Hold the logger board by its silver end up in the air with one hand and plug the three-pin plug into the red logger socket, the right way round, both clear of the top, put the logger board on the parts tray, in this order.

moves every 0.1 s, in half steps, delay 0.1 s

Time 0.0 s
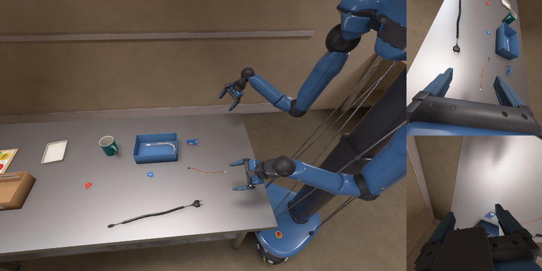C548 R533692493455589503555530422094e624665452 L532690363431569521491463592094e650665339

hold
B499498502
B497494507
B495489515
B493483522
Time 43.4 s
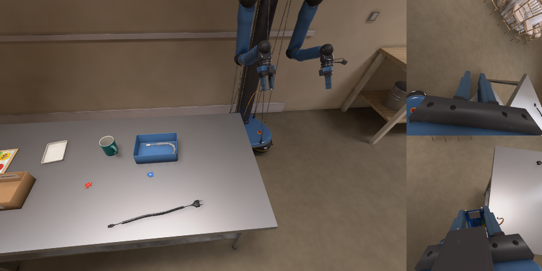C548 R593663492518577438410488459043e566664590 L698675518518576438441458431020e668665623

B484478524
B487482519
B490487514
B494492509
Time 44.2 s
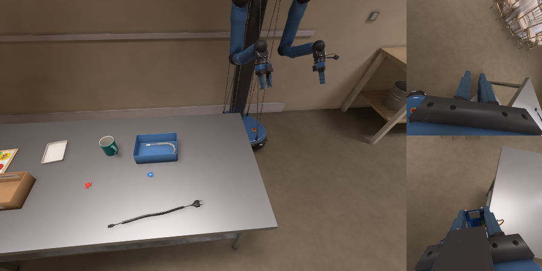C548 R593663495522577440413487453043e558664592 L695675528522576439446458427020e658665632

B499490501
B498487501
B497484501
B497482502
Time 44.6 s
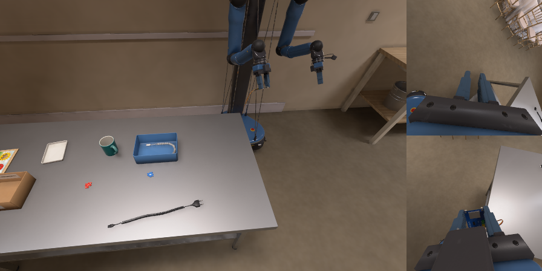C548 R587663495522577440413487452043e552664591 L689675528522576439446458427020e652665632

B497479503
B496477503
B496474503
B496471503
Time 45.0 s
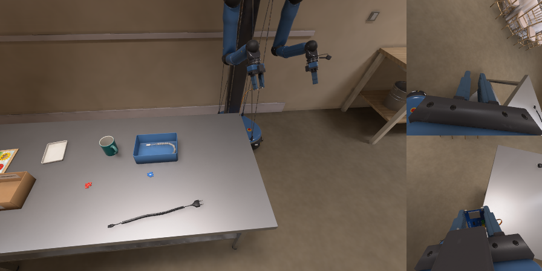C548 R578663494522577440413487452043e542664590 L681675528523576440447458427020e642665631

B495468503
B494466504
B494464504
B494462504
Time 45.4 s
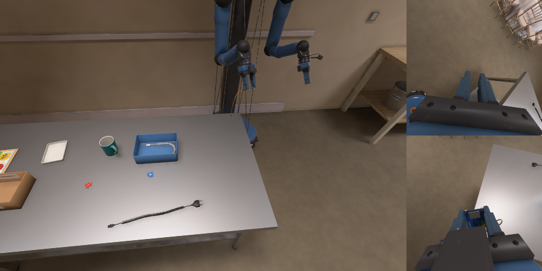C548 R566663492523577440414487451043e532664589 L668675528523576440448458426020e631665631

B494460505
B493458505
B493455505
B493453505
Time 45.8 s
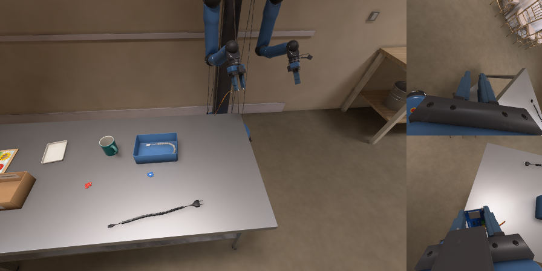C548 R548663490524577440415487449043e510664585 L649675527524576440449458425020e608665629

B493452505
B492451506
B492449506
B492448506
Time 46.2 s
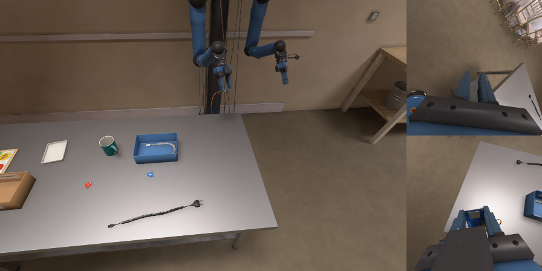C548 R528663487525577441416487448043e488664582 L629675526525576441450458424020e586665627

B492446506
B491445506
B491444506
B491444506
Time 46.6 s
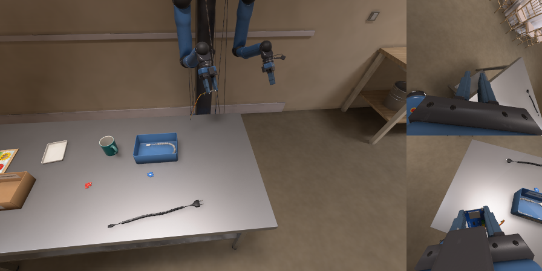C548 R506663483526577441417487446043e465664577 L606675524527576441452458423020e561665625

B491443507
B491442507
B491442507
B491442506
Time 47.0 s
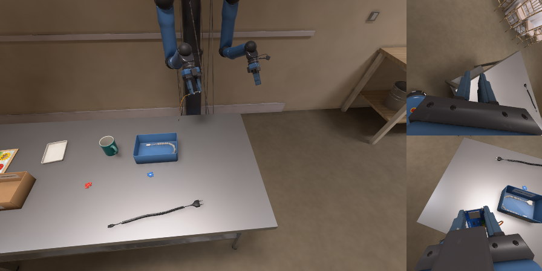C548 R486663480527577442418487445043e446664574 L585675522528576442453458423020e542665622

B491442506
B491441507
B491442507
B491442506
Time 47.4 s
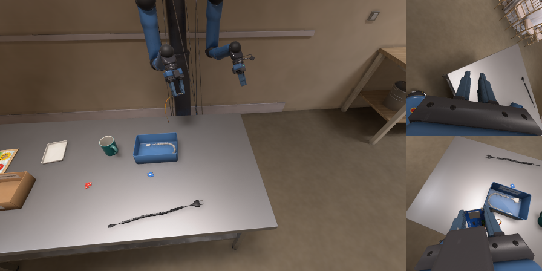C548 R463663475528577442419487443043e421664568 L561675520529576442455458422020e516665619

B491442506
B491443507
B491444507
B492445506
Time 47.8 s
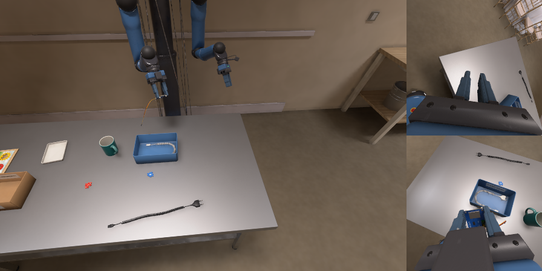C548 R438663469530577443420488441043e391664560 L535675516530576443456458421020e484665614

B492445506
B492447506
B491448506
B492449505
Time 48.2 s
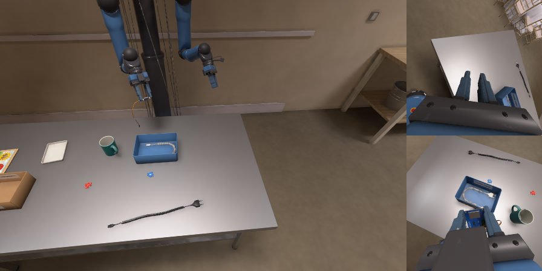C548 R417663464531577444421488440043e368664554 L513675512531576443458458420020e461665609

B492451505
B493453506
B493455506
B493456505
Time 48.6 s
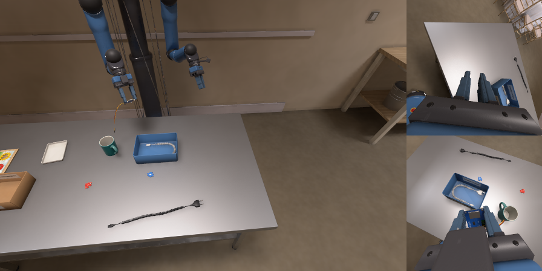C548 R398663459532577444422488438043e348664548 L494675509532576444459458419020e440665605

B493458504
B494460504
B494463504
B494465504
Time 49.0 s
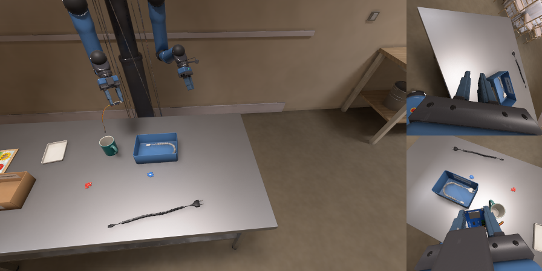C548 R383663454533577445423488437043e331664543 L477675506533576444460458419020e422665601

B495467504
B496469504
B496472503
B496475503
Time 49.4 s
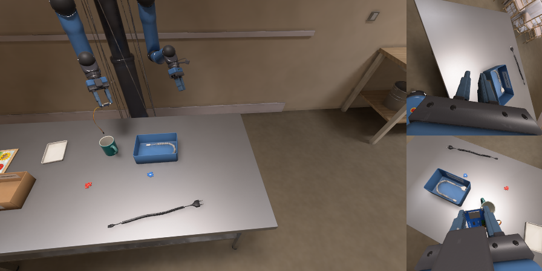C548 R371663451533577445424488437043e318664539 L465675503534576445461458418020e408665598

B496478503
B496480502
B497482502
B498485502
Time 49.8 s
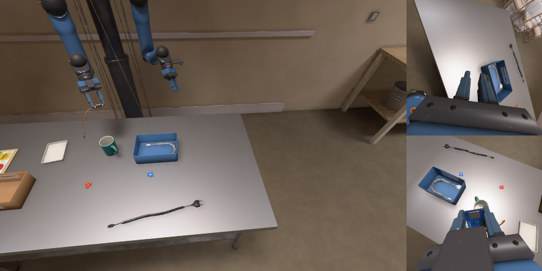C548 R363663449534577445424488436043e310664536 L457675502534576445462458418020e399665596

B498488501
B498491501
B499494501
hold
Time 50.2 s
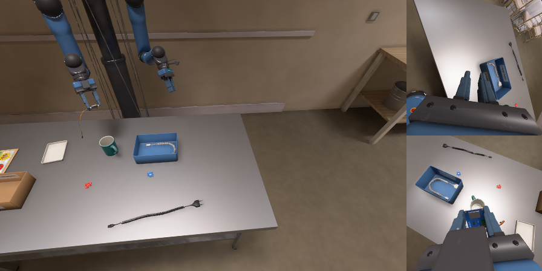C548 R359663447534577445424488436043e306664535 L453675501534576445462458418020e395665595

hold
hold
hold
hold
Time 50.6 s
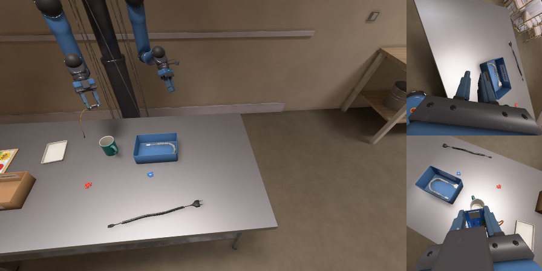C548 R360663448534577445424487436043e306664535 L453675501534576445462458418020e395665595

hold
hold
hold
hold
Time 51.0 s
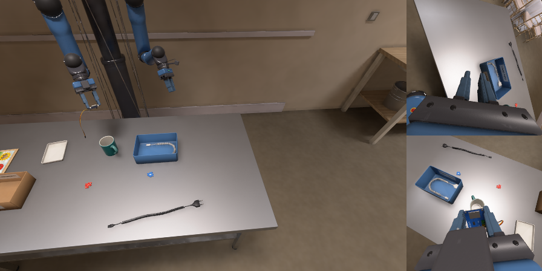C548 R359663447534577445424488436043e306664535 L453675501534576445462458418020e395665595

R476510464507510504500
R451520427516520508500
R439524417520522510500
R433524418518522509500
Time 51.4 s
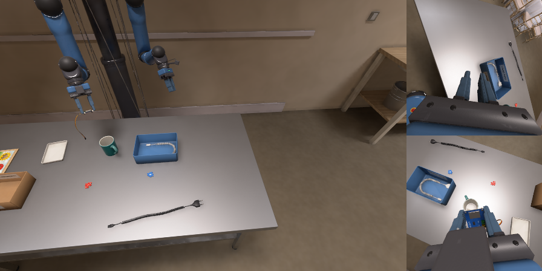C548 R351666435524583450418490444043e309662525 L453675501534576445462458418020e395665595

R429522425518522509500
R424520434518522509500
R419518440517522506500
R416520445517522506500
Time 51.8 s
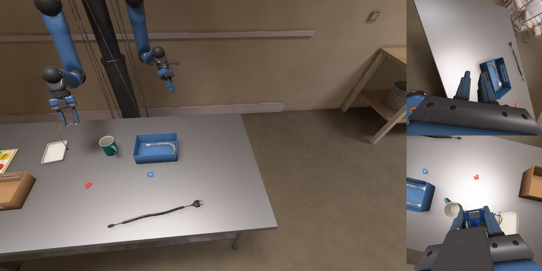C548 R335671419512591459410492457043e310658510 L453675501534576445462458418020e395665595

R413520450517522506500
R409520453518522504500
R406520458520522503500
R405520467520520503500
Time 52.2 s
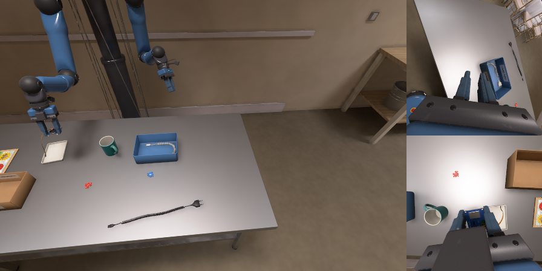C548 R317676409504595470405494469043e307654501 L453675501534576445462458418020e395665595

R403518475518520502500
R401516481518522502500
R400516487518522502500
R401518492518520502500
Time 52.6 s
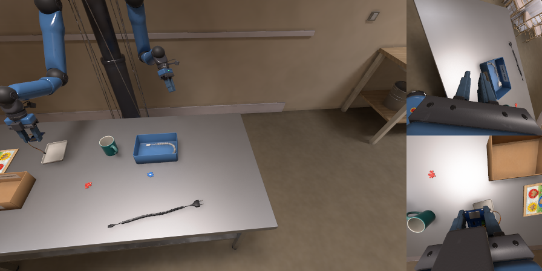C548 R295680404499599484401496484043e300647490 L453675501534576445462458418020e395665595

R401518497517520499500
R404518503517520499500
R418526510515518498500
R438534516513514499500
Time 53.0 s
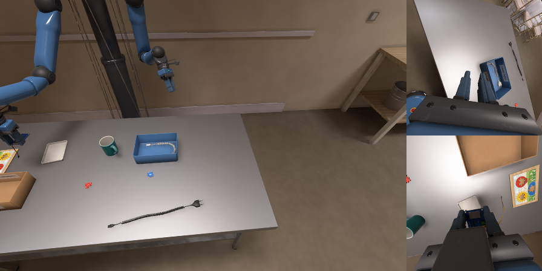C548 R272686404499600500400499501043e288639481 L453675501534576445462458418020e395665595

R468546520510510499500
R496558521507506500500
R521570523502504501500
R536576522
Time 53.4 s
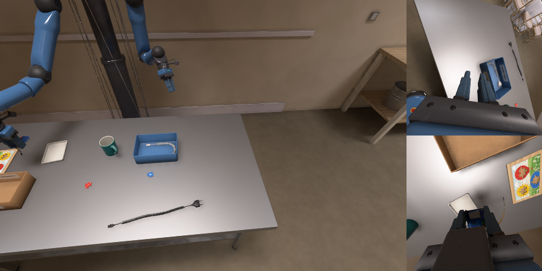C548 R270699408499600505400499507043e287640483 L453675501534576445462458418020e395665595

R543580522500500500500
R540576523
R525546513
R508514505
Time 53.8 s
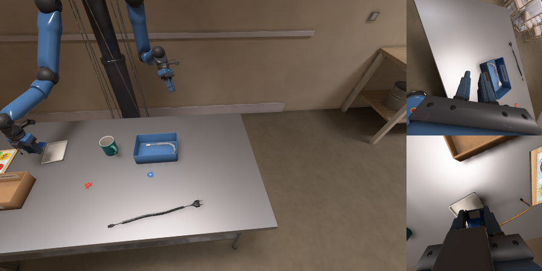C548 R277713412499600506400499506043e291644487 L453675501534576445462458418020e395665595

hold
hold
hold
hold
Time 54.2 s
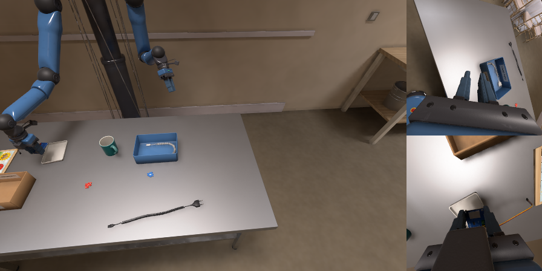C548 R278714413499600505400499507043e291645488 L453675501534576445462458418020e395665595

R498498499
hold
hold
R500498500
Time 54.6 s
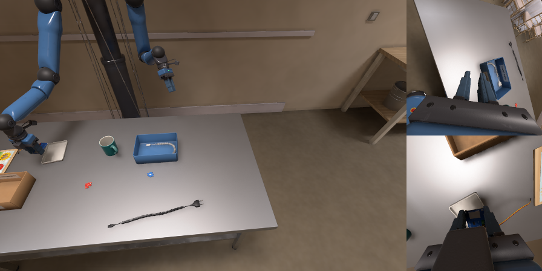C548 R277714412499600505400499507043e291645487 L453675501534576445462458418020e395665595

hold
hold
hold
hold
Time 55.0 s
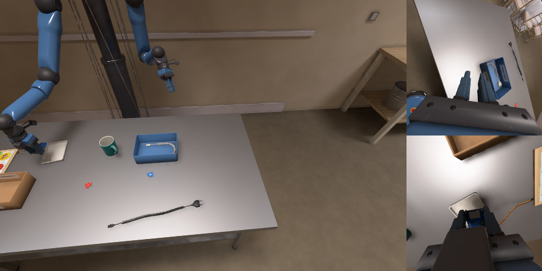C548 R277713412499600505400499507043e291645487 L453675501534576445462458418020e395665595

hold
hold
hold
R509520515
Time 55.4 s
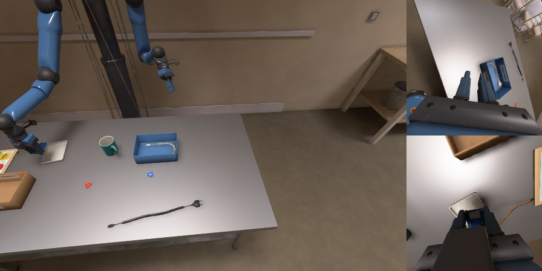C548 R277713412499600505400499507043e291645487 L453675501534576445462458418020e395665595

R519542531500498500500
R523550535
R521546534
R519544531
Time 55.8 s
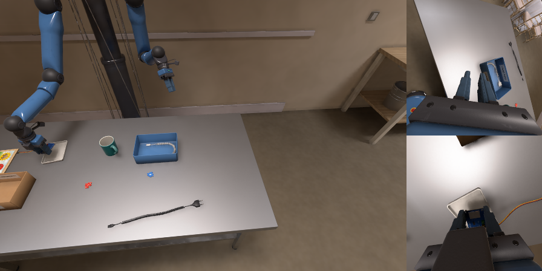C548 R282723419499600505400499506043e293650494 L453675501534576445462458418020e395665595

R516542524
R511536516
R505530510500498500500
R502516504
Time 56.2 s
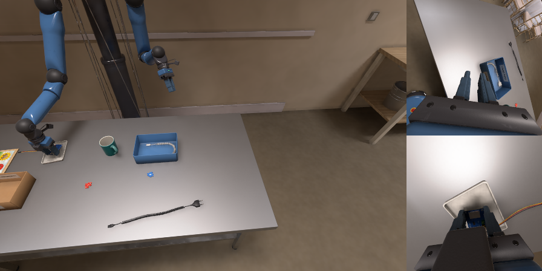C548 R284731423499600506400499505043e294651496 L453675501534576445462458418020e395665595

hold
hold
R500500500
R500502500
R498504499
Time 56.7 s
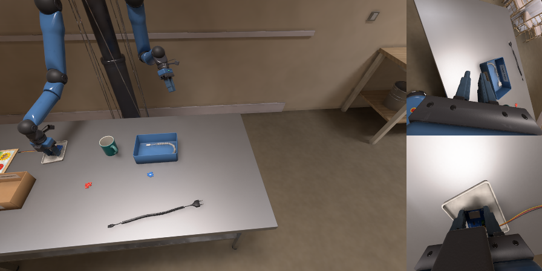C548 R284733423499600505400499505043e294651496 L453675501534576445462458418020e395665595

R498506499
R500506500
R501504503
R501504503
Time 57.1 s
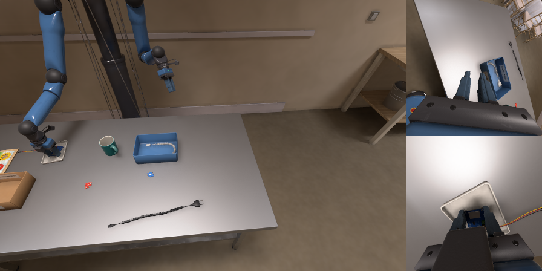C548 R284734423499600505400499505043e294651496 L453675501534576445462458418020e395665595

R499506502
R500500500500500500500
hold
R500500500
